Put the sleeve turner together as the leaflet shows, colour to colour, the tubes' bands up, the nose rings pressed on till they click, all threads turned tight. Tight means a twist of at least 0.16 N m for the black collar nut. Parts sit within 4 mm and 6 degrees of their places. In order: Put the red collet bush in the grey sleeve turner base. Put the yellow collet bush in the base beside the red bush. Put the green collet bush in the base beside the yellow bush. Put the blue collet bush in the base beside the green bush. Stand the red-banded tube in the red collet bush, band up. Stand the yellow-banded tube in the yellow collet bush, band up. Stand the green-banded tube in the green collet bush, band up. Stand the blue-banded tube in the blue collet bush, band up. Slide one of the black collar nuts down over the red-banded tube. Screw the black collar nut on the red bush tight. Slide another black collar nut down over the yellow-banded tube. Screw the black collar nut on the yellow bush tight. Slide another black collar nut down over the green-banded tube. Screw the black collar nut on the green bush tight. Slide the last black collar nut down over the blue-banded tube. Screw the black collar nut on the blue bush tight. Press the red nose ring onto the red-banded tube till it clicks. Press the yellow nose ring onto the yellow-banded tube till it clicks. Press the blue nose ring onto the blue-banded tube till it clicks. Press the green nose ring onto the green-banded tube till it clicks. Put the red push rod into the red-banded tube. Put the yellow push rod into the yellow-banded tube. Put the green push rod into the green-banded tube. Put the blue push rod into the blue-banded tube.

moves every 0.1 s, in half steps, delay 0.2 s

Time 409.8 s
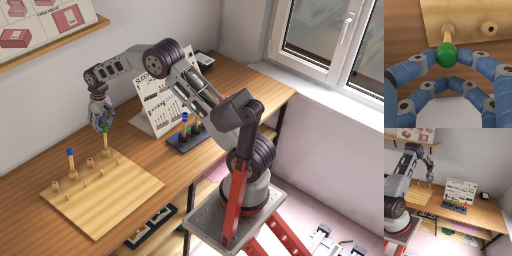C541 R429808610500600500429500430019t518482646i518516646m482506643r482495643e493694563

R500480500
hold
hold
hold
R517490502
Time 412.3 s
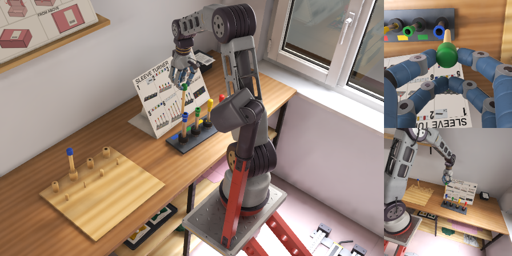C541 R514765636500600500428500430019t518482646i518516646m482506643r482495643e546658558

R561510564
R542528545
R525538527
R509536512
R505524505
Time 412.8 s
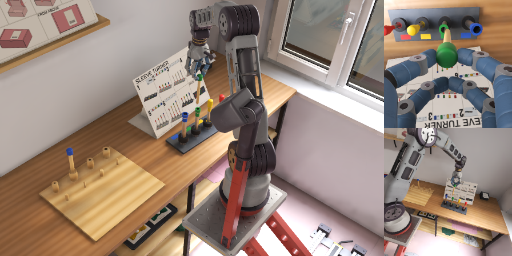C541 R528768650500600499428500430019t518482646i518516646m482506643r482495643e550663568

R500512502
R500504500
hold
hold
hold
R499506502
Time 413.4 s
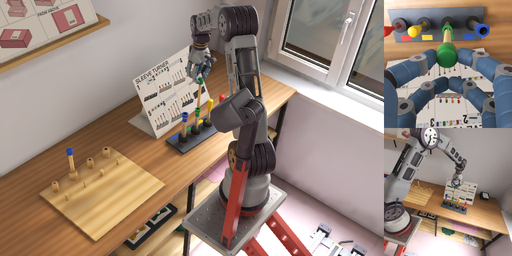C541 R528772650500600500428500430019t518482646i518516646m482506643r482495643e550664570

R499510502
R499512502
R500510500
R500512500
R500512500
R500512500
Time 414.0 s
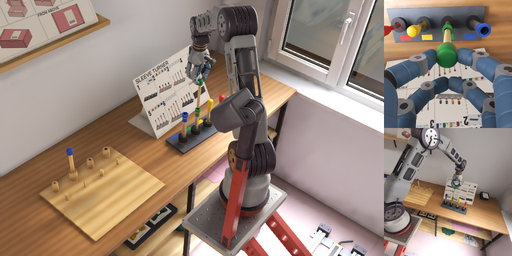C541 R528774651500600500428500430019t518482646i518516646m482506643r482495643e549665571

R500512500
hold
hold
hold
R500520500
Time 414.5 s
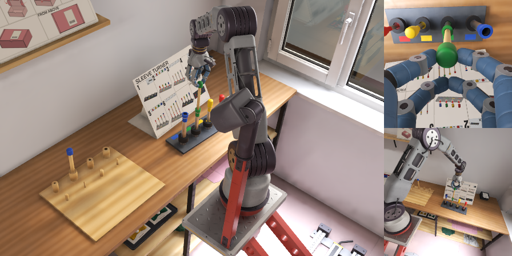C541 R528777651500600500428500430019t518482646i518516646m482506643r482495643e549666572

R500544500
R500570500
R500580500
R500588500
R500586502
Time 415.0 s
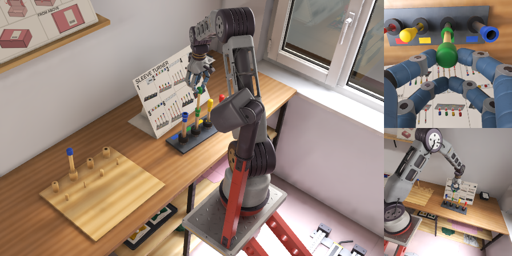C541 R528786651500600500428500430019t518482646i518516646m482506643r482495643e548668575

R500574500
R500560500t500512495i500483493m500490495r500510495
R500538500t500504499i500494499m500497499r500504499
R500524500t500499500i500501500m500501500r500499500
R500510500
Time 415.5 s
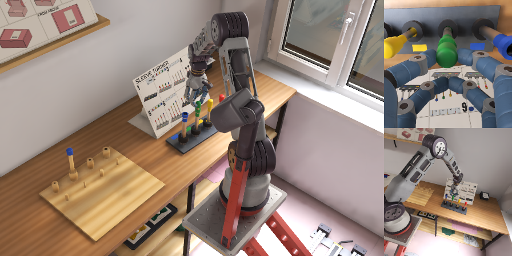C541 R528805651500600500428500430019t518482646i518516646m482506643r482495643e546676584

Rt500499500
Ri500500499m500501500r500499500
Rt500497500i500503500m500503500r500497500
Rt500493500i500507500m500510501r500490501
Rt500491500i500509500m500516502r500484502
Rt500494500i500506500m500515503r500485503
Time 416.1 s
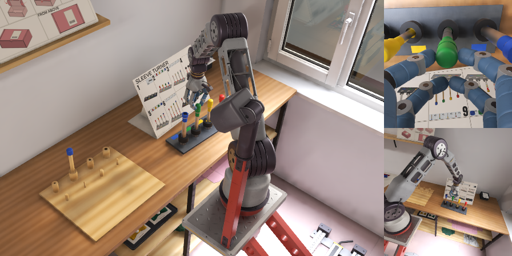C541 R528807651500600500428500430024t518479646i518519646m482508643r482492643e545678585

Rt500499500m500510502r500489502
R500496500m500505501
R499478496t500502500
R495462487
R482458461m500501500
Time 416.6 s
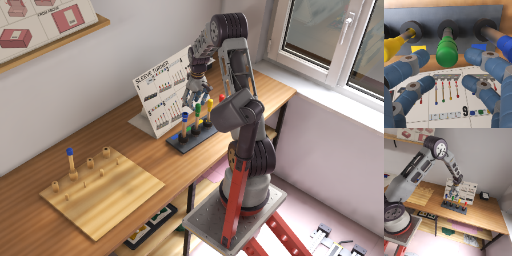C541 R528807651500600500428500430039t518472647i518527646m482525646r482475646e545678585

R469470433t500499500i500501500m500502500r500498500
R457480409
R453488400
R452492394
R452494394
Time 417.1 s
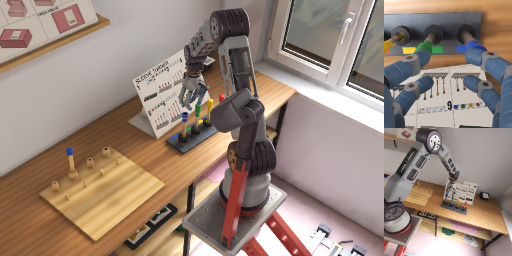C541 R522799639500600500428500430039t518472647i518527646m482527646r482473646e544669575

R450496395
R450496397
R445496400
R438494404
R426494409
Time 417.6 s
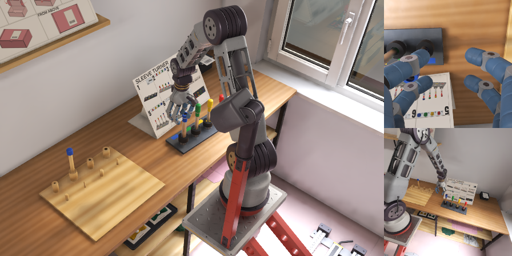C541 R509797610500600500428501430040t518472647i518528646m482528646r482472646e537660557

R420494416
R412496427
R406496436
R399496446
R393494456500498502500
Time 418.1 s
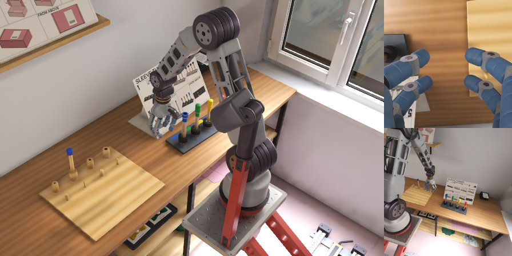C541 R491796591501600500428501430040t518472647i518528646m482528646r482472646e530658548

R389494467
R387496476
R385496485
R384496489
R385496491
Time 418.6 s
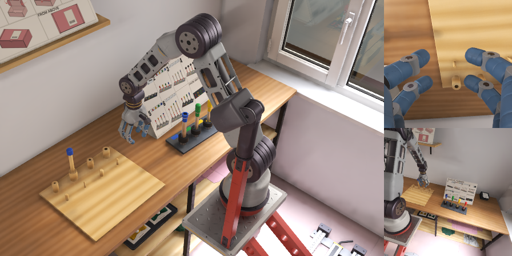C541 R464795580500600501429501430040t518472647i518528646m482528646r482472646e517662543

R385496493
R385496493
R383496493
R385498493
R387500492
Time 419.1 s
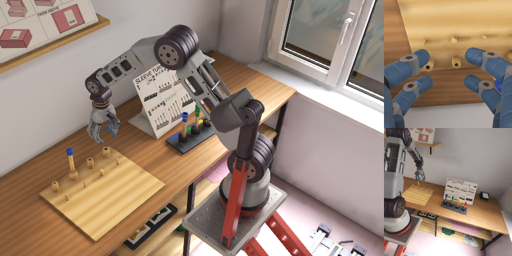C541 R435794578500600500429501430040t518472647i518528646m482528646r482472646e501673543

R396508494
R408514494
R431522496
R452526497
R473526498
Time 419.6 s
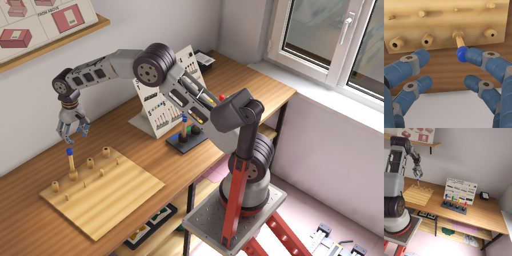C541 R408795576500600500429501430040t518472647i518528646m482528646r482472646e486690543

R485520499
R494510499
hold
hold
R500502500
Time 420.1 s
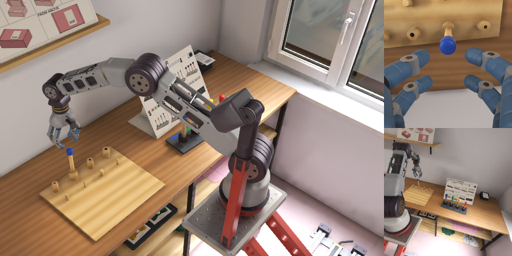C541 R400800576500600500429500430040t518472647i518528646m482528646r482472646e480698543

R499516502
R499532504
R499546502
R500546500t500502500i500499500m500499500r500501500
R500538500t500501500
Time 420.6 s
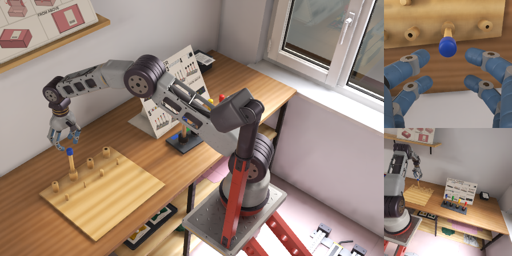C541 R400804576500600500429500430040t518472647i518528646m482528646r482472646e480700544

R500522502t500505499i500492499m500492499r500508499
R498510500t500501500i500499500m500499500r500501500
R500504500t500501500i500498500m500498500r500502500
Rt500507499i500491498m500491498r500509498
Rt500501500i500500501m500500501r500500501
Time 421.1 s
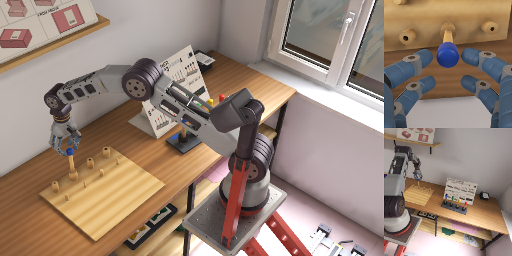C541 R400811576500600500429500430033t518475646i518524646m482524646r482476646e478704544

Rt500503501i500498501m500498501r500502501
Rt500503501i500497501m500498501r500502501
Rm500495500r500505500
Rt500506500i500495500m500495500r500505500
Rt500501500i500499500m500498500r500502500
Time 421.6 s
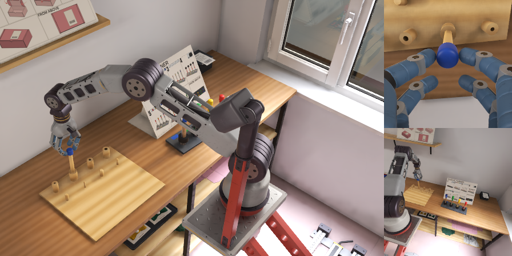C541 R400811576500600500429500430023t518480647i518519647m482520647r482480647e478703544

Rt500507497i500490496m500492497r500508497
Rt500512495i500481492m500485493r500515493
Rt500517493i500476489m500480491r500520491
R500492500t500516493m500486493r500514493
R500482500t500517493i500476490m500489496r500511496
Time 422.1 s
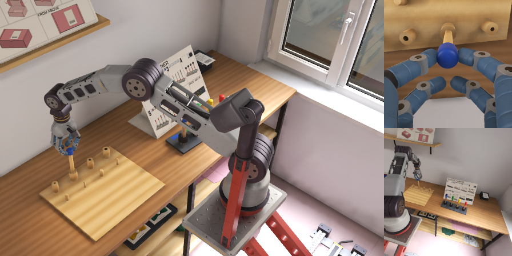C541 R400811576500600500429500430019t518483646i518517646m482507642r482493642e478703544

R500464500
R500452500
R500446500
R500452500
R500466500
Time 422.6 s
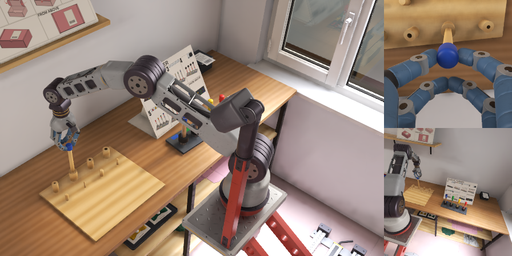C541 R400803576500600500429500430019t518483646i518517646m482506643r482494643e479700544

R500478500
R500492500498500499500
hold
hold
hold
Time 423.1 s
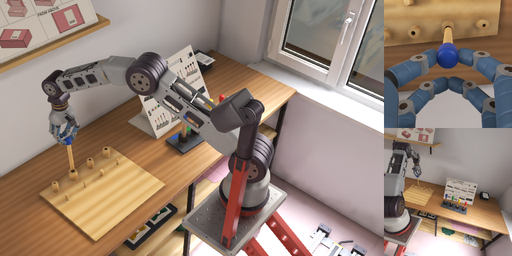C541 R400797576500600500429500430019t518483646i518517646m482506643r482494643e481697543

R516492500
R539484501
R568476500
R586478500
R602476498
